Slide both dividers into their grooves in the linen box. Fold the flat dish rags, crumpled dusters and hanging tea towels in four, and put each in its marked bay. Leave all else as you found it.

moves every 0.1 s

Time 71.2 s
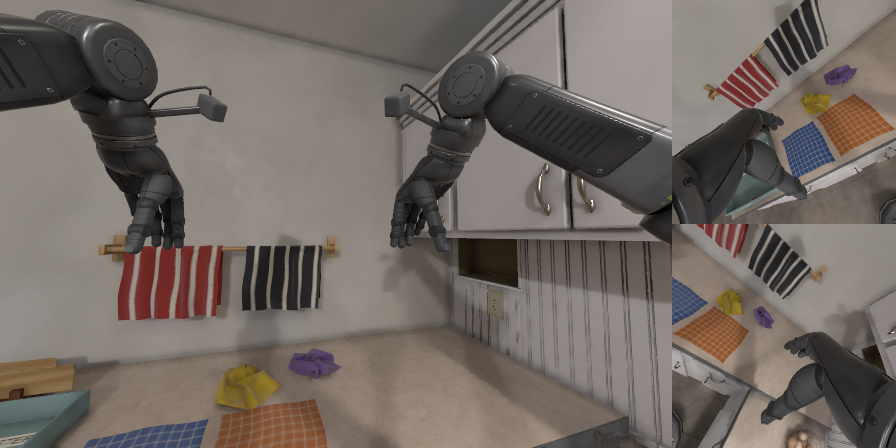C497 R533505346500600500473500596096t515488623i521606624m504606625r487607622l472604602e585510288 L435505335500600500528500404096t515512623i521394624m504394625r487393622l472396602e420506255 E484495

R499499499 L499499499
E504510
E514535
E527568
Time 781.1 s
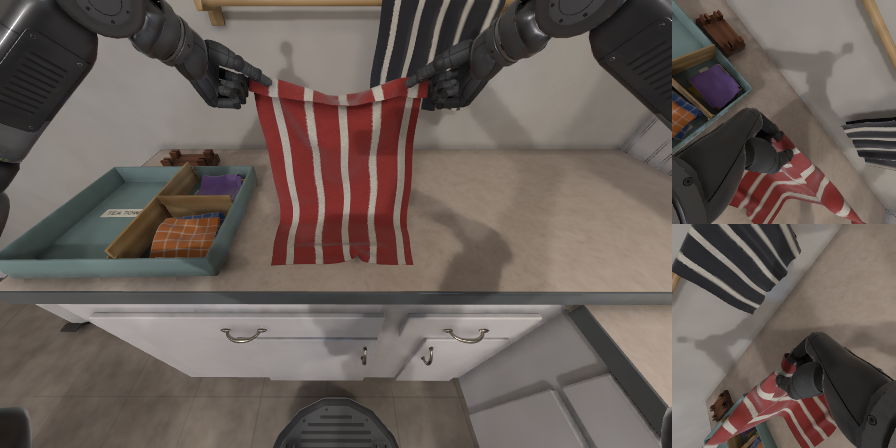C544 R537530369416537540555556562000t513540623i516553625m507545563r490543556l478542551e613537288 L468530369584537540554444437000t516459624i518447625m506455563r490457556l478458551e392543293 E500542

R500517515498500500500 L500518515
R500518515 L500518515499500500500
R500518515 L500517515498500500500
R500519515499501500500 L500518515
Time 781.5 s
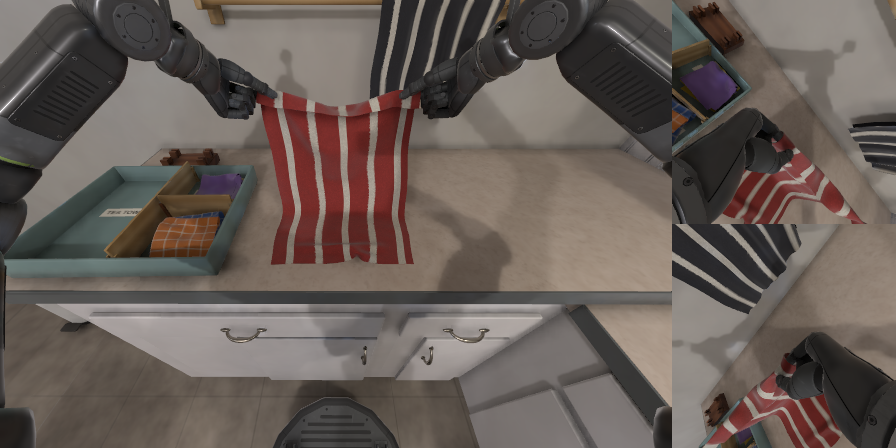C544 R536536376416537539554557562000t513540623i516553625m507545563r490543556l478542551e612540290 L468536376584537540554443439000t516459624i518447625m506455563r490457556l478458551e393546294 E500542

R501519515498501500500e495504506 L500518515498499500500
R500517514498500500500 L499518515
R500517514498500500500 L499518515498500500500
R500518514 L500519514498500500500
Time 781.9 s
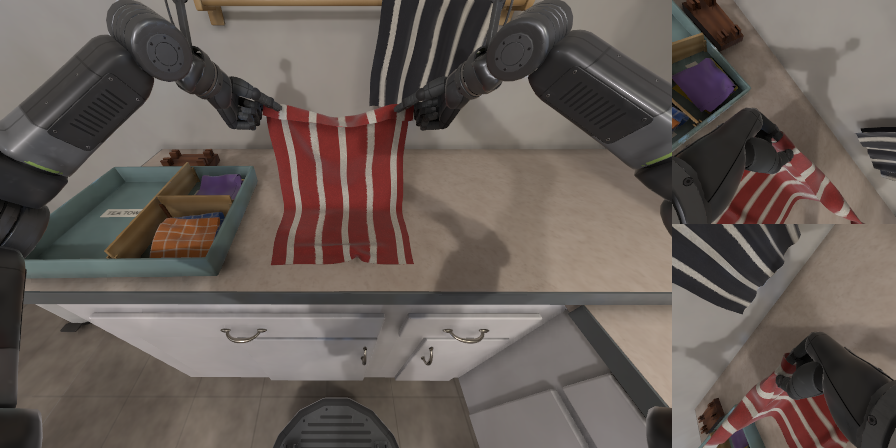C544 R537543381416538539555559560000t513540623i516553625m507545563r490543556l478542551e610542293 L467543381584538539555441440000t516459624i518447625m506455563r490457556l478458551e395549296 E500542

R500518515498500500500 L500518515
R500519515 L500517514499500500500
R500517514498500500500 L500517513498500500500
R500516512 L500516512
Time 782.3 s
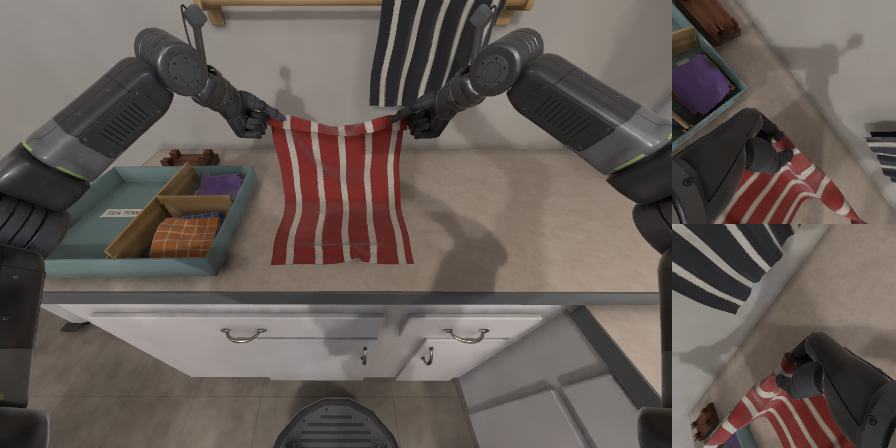C544 R537551387416539538554560559000t513540623i516553625m507545563r490543556l478542551e607546295 L468551387584539538555440441000t516459624i518447625m506455563r490457556l478458551e397552298 E500542

R500512509499500500500 L500512510
R500509507499500500500 L499509507499500500500
R500504503 L500504503
L500501500
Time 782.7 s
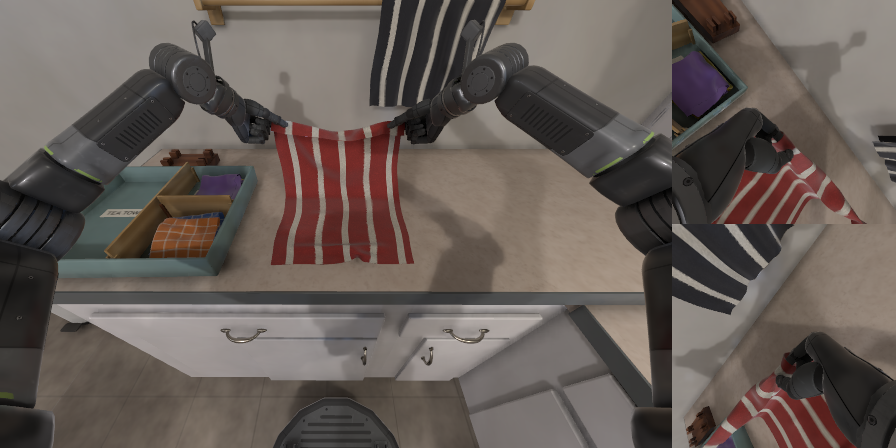C544 R537556391416540537554561557000t513540623i516553625m507545563r490543556l478542551e606547297 L467556391584540537554439443000t516459624i518447625m506455563r490457556l478458551e399554300 E500542

hold
hold
hold
hold
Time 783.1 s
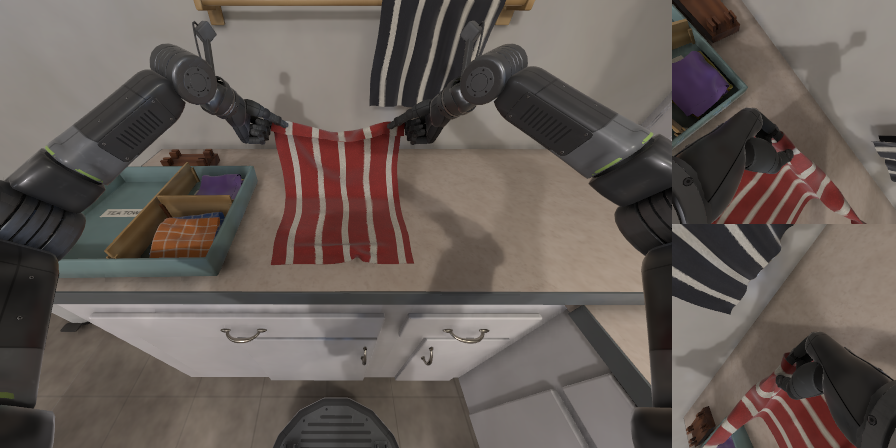C544 R537556391416540537555561557000t513540623i516553625m507545563r490543556l478542551e606547297 L467556391584540537554439443000t516459624i518447625m506455563r490457556l478458551e399554300 E500542

R500498499
hold
hold
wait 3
R501500495499500500500 L500500495499500500500
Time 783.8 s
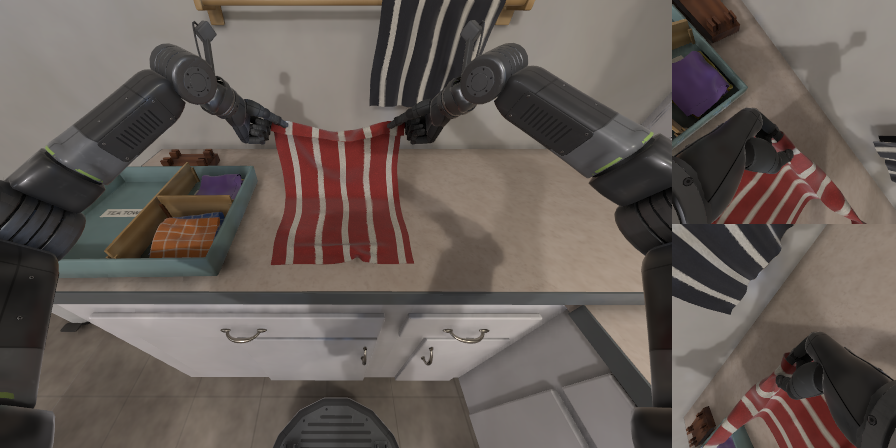C544 R537556391416540537555561557000t513540623i516553625m507545563r490543556l478542551e606547297 L467556391584540537554439443000t516459624i518447625m506455563r490457556l478458551e399554300 E500542

R501501492498500500500 L501502491498499500500
R502503487496500500500 L501504486496499500500
R502505484495499501500 L501505482495499500500e493498495
R503507482494499501500e507499495 L500506479494499500500
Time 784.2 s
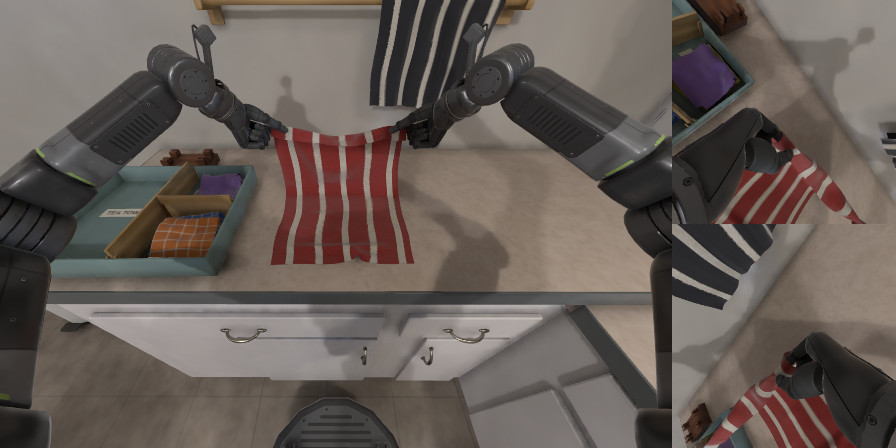C544 R537558386416541534554565554000t513540623i517553625m507545563r490543556l478542551e608547295 L468558386583542536555436447000t516459624i518447625m506455563r490457556l478458551e397553298 E500542

R502508481494499500500 L500508478494500500500
R502508480494500499500 L501509479494500500500
R501511479494500500500 L501511479494500500500
R501512479494500500500 L501511479494500500500
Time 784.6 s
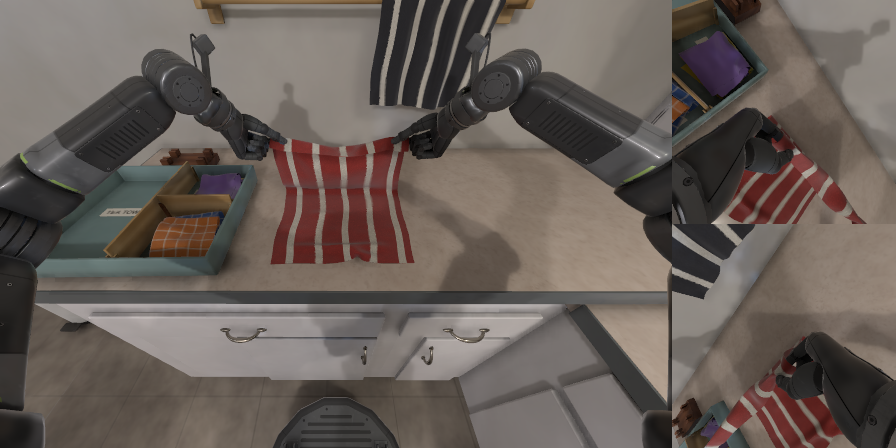C544 R538562379416544531554569549000t513540623i517553625m507545563r490543556l478542551e611547293 L468562378583544533555432452000t516459624i518447625m506455563r490457556l478458551e394554296 E500542

R501512479494500500500 L501512479494501500500
R501511479494499500500 L501511480494500500500
R501512479494500500500 L501512480494500500500
R501512480494500500500 L501512480494500500500
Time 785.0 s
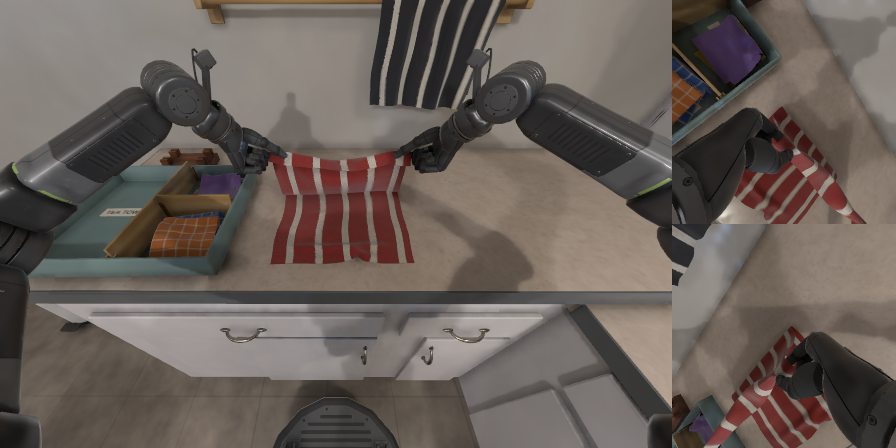C544 R538567371416546527554572543000t513540623i517553625m507545563r490543556l478542551e614549290 L469567370583547530555428458000t516459624i518447625m506455563r490457556l478458551e391555294 E500542

R500513480494500500500 L501513480494501500500
R500513480493499500500 L501512480493501500500
R500513481493499500500 L501513480493500500500
R501513481493500500500 L501513481493500500500
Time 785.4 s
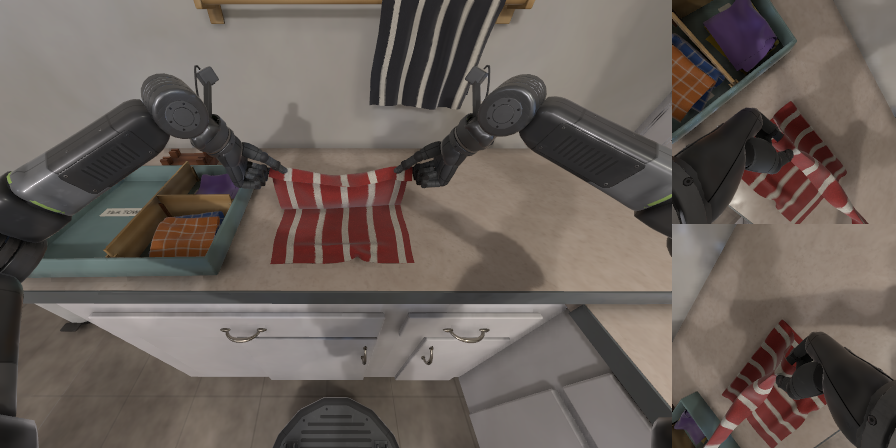C544 R539572364416548523554576537000t513540623i517553625m507545563r490543556l478542551e617551288 L469572363583549525555425464000t516459624i518447625m506455563r490457556l478458551e389557292 E500542

R501513481493500499500e505499494 L501514481493500500500
R501514481493500499500 L501514481493500500500
R501513482493500500500 L501514481493500500500
R501516481493500500500 L500516482493500500500
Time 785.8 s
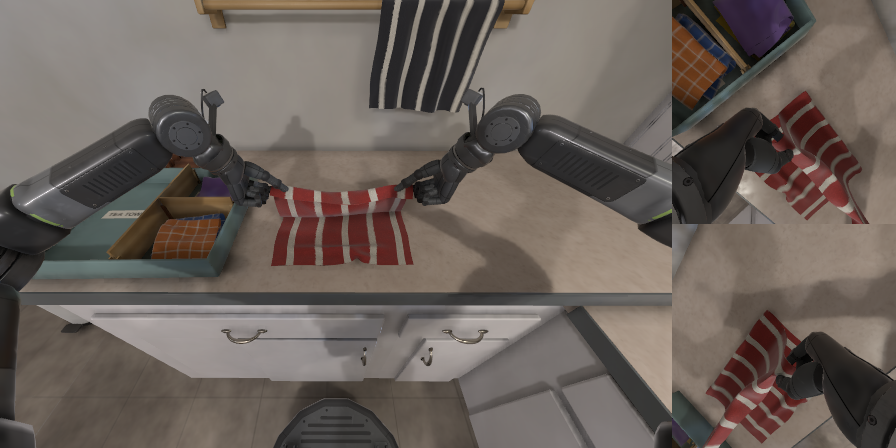C544 R539580357416551518554579530000t513540623i517553625m507545563r490543556l478542551e619553286 L469580356583551521555422472000t516459624i518447625m506455563r490457556l478458551e387560291 E500542

R500514482493499500500 L500514482493501500500
R501515482493499500500 L501514483493501500500
R501515483493500500500 L501515483492500500500
R501516483492500500500 L501516483492500500500
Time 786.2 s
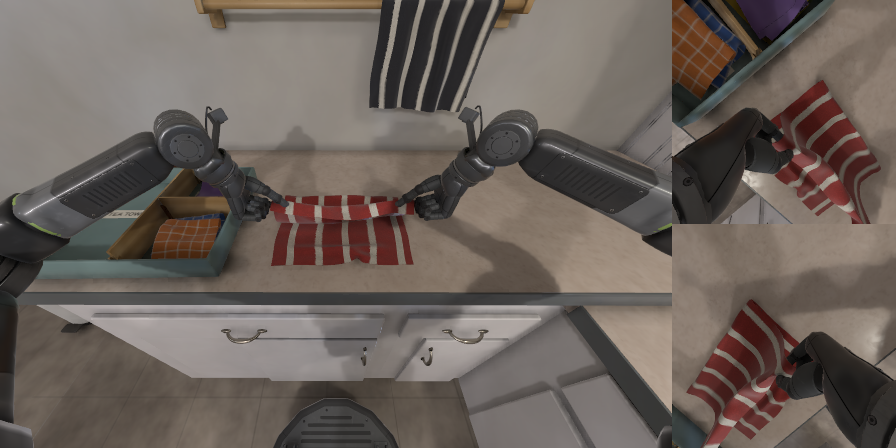C544 R539585351416552514554581523000t513540623i517553625m507545563r490543556l478542551e621555284 L470585351584552516555419478000t516459624i518447625m506455563r490457556l478458551e386562289 E500542

R500516483492500500500 L500516483493500500500
R500516483493500500500 L500516482493500500500
R500516483493500500500 L500516483493500500500
R500515482493499499500 L501515483493500500500
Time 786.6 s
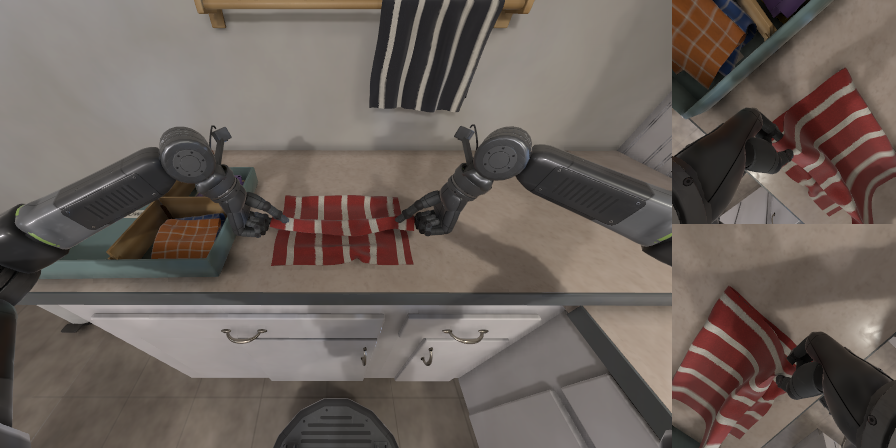C544 R539593344416553508554583514000t513540623i517553625m507545563r490543556l478542551e622557282 L470593344584554510555417487000t516459624i518447625m506455563r490457556l478458551e385564288 E500542

R500515483493499499500 L501515483493500500500
R500514484493500500500 L500514483493500500500
R501513485494500500500 L500513484494501500500
R501510487495500500500 L500511487495501500500
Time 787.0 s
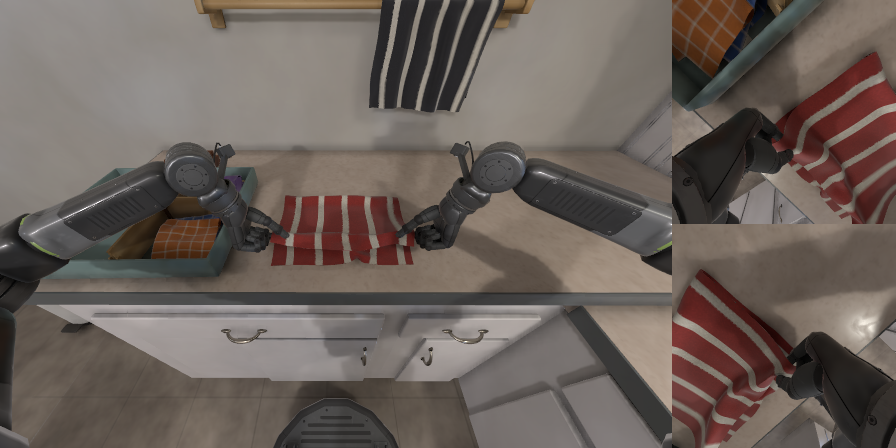C544 R539598339416554504554584508000t513540623i517553625m507545563r490543556l478542551e623559281 L470598338584555506555417493000t516459624i518447625m506455563r490457556l478458551e384566286 E500542

R501507490497500500500 L500508490496500500500
R500504494498500500500
L500501497
R499499498
